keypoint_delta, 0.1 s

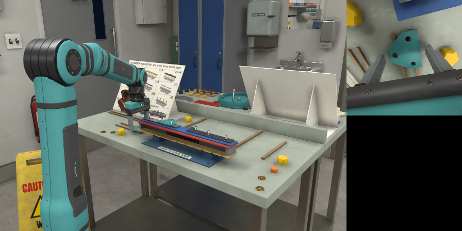R -168 454 1313, 0 100 0, -67 0 -74, 80. Base. Camera 477, -1 30 96, 100 3 0

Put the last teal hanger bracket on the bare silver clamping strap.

R499503500500500500500501500 B500500500
